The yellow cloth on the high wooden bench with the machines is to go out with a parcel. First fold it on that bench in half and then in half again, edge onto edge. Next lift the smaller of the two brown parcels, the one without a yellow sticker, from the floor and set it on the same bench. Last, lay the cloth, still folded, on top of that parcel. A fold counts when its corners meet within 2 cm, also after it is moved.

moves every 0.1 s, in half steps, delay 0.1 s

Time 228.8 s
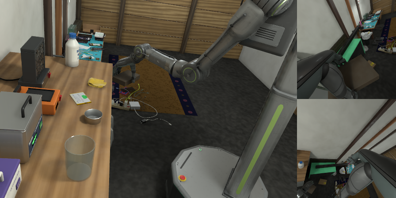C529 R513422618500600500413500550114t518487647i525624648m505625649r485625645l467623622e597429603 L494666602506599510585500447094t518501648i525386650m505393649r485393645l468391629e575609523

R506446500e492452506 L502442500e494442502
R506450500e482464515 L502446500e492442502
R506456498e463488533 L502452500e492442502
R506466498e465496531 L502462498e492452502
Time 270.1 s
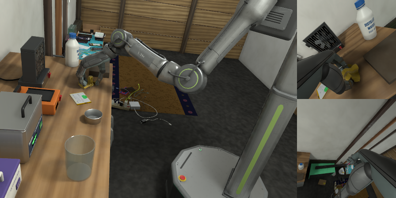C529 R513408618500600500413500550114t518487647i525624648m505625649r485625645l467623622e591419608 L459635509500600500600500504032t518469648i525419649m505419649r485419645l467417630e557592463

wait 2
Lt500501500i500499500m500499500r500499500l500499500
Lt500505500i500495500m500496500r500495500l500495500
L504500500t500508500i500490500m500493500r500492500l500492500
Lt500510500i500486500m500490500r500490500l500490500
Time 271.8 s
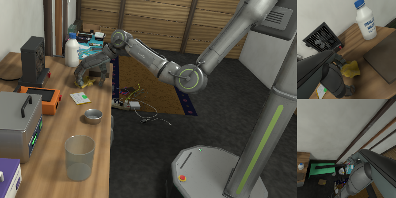C529 R513408618500600500413500550114t518487647i525624648m505625649r485625645l467623622e591419608 L459635509499600500600501504065t518485648i525400650m505404649r485404645l467402630e557593463

Li500505500
hold
Li500504500
hold
hold
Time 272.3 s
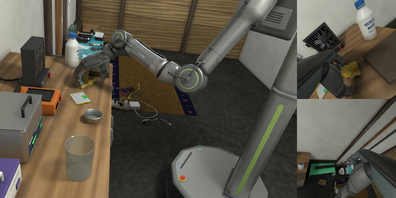C529 R513408618500600500413500550114t518487647i525624648m505625649r485625645l467623622e591419608 L458635509499600500600501504063t518485648i525404650m505404649r485404645l467402630e557593463

hold
L500488500
L496474500
L490446500i500501499
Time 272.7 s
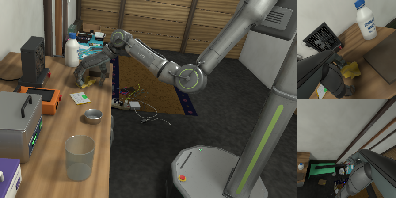C529 R513409618500600500413500550114t518487647i525624648m505625649r485625645l467623622e591419608 L458635509500600500600500504062t518485648i525406649m505404649r485404645l467402630e557593463

L488426500i500499499
L492438500i500498500
L496462500
hold
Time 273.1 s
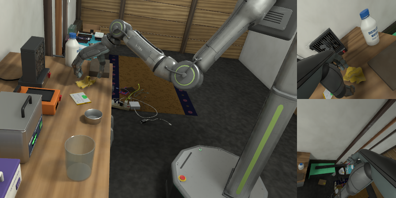C529 R513408618500600500413500550114t518487647i525624648m505625649r485625645l467623622e591419608 L456625509500600500600500504062t518485648i525405649m505404649r485404645l467402630e553590461

hold
hold
hold
L493480482t500496500i500503500m500503500r500504500l500503500
L483464466t500493500i500507500m500507500r500507500l500506500
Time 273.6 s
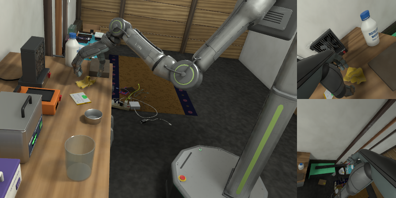C529 R513408618500600500413500550114t518487647i525624648m505625649r485625645l467623622e591419608 L456624509500600500600500504062t518485648i525405649m505404649r485404645l467402630e552589461

L475450453t500490500i500510500m500509500r500510499l500509500
L477452455t500489500i500511500m500510500r500511499l500510500
L485466470t500490500i500511500m500511500r500511500l500510500
L494480484t500490500i500511500m500511500r500511500l500510500
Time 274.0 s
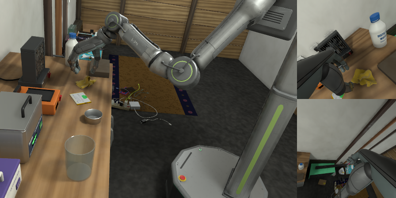C529 R513408618500600500413500550114t518487647i525624648m505625649r485625645l467623622e591419608 L452617501500600500600500504039t518473648i525417649m505415649r485416644l467413630e547585455

Lt500490500i500505500m500511500r500510500l500511500
Lt500491500i500505500m500505500r500505500l500505500
Lt500497500i500504500m500504500r500503500l500504500
Li500501500m500501500
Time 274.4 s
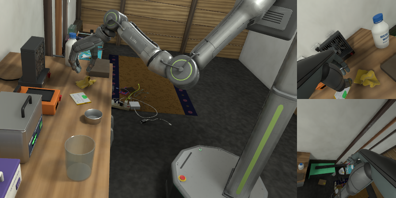C529 R513408618500600500413500550114t518487647i525624648m505625649r485625645l467623622e591419608 L451616500500600500600500504018t518462648i525425649m505426649r485426645l467423630e546583452

L502500502500498500500t501492497i500505498m500504499r500506500l500506500
L498504508500490500500t500498500i500503500m500502500r500502500l500502500
L496508514500480498500t500497500i500504500m500504500r500504500l500505500
L491512520500470498500i500502501m500504501r500503500
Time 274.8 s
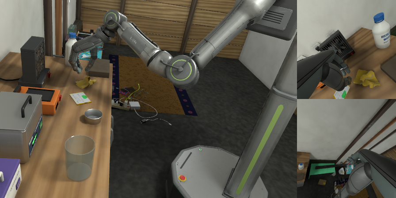C529 R513408618500600500413500550114t518487647i525624648m505625649r485625645l467623622e591419608 L451617501500600500600500507011t518458647i525430649m505429649r485430645l467428630e546583453

L489514522500462496500t500497500i500504500m500504500
L489518524500458496500t500499500i500501500m500501500
L489516526500456496500t501485495i500508497m500504498
L489520526500456496500t500500501i500501500m500501500
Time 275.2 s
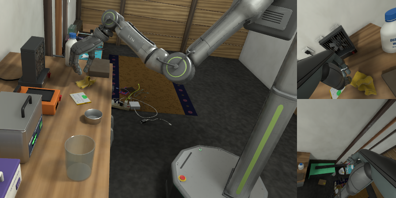C529 R513408618500600500413500550114t518487647i525624648m505625649r485625645l467623622e591419608 L449620504503600501596497529005t518456647i525433649m505433649r485433645l467431630e544584463

L489526526500456498500t500499500i500501500
L489546522500460498500t500501500i500501500m500500501
L493562518500468498500t500502501i500499501m500499501
L496566512500480500500m500499500
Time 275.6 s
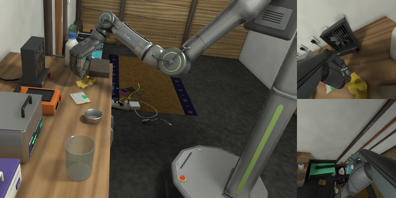C529 R513408618500600500413500550114t518487647i525624648m505625649r485625645l467623622e591419608 L447626508504600503585495552000t518452646i525436648m505435649r485433645l467431630e541584475

L500556506
L502534502
hold
L504500500500500500500
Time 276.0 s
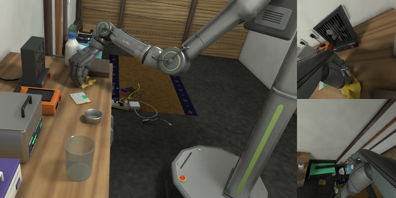C529 R513408618500600500413500550114t518487647i525624648m505625649r485625645l467623622e591419608 L446635510504600503582495557004t518455648i525434650m505433649r485433645l467431630e542585480

L504498500
Li500500499
hold
L502498500
L502500500
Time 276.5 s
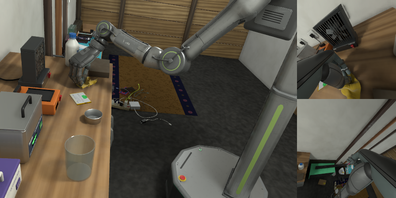C529 R513408618500600500413500550114t518487647i525624648m505625649r485625645l467623622e591419608 L446635510505600503582495557003t518455648i525434649m505434649r485433645l467431630e542585480

L502502500
L504504500
Lt500499500i500499501
hold
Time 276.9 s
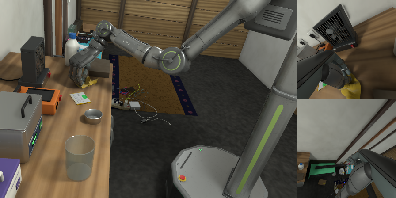C529 R513408618500600500413500550114t518487647i525624648m505625649r485625645l467623622e591419608 L446635509504600503582495557003t518455648i525434649m505434649r485433645l467431630e542585480

hold
Lm500500501
hold
Li500498501m500499501
Li500497501r500499500l500499500
L506504502t499504499i500493501m500494501r500496500l500496500
L508506504500502500500t499509499i500488500m500489501r500492500l500493500
L508504504500504500500t500514499i500483500m500485501r500490500l500492500
